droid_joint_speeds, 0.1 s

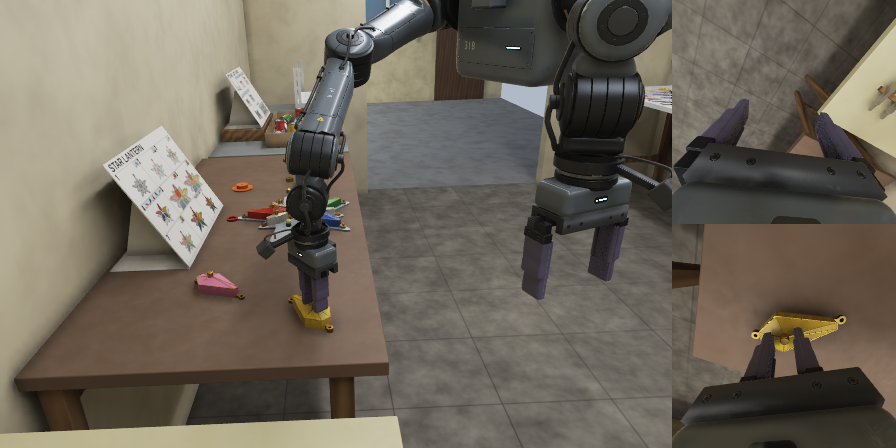R joints 74 -16 -122 42 -60 9 -41, 505 66 45, 0 0 -100, 27 -96 0, 29. L joints -4 108 -17 129 -62 1 37, 300 450 244, 0 0 -100, 100 0 0, 94. Torso joints 666. Base. Camera 743 837 545, -32 -86 -39, -93 36 -4

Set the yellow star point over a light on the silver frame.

[-0.01, -0.01, -0.01, -0.02, 0.00, 0.01, -0.01, 1.00, 0.00, 0.00, 0.00, 0.00, 0.00, 0.00, 0.00, 0.00, 0.000, 0.000, 0.000, 0.00]
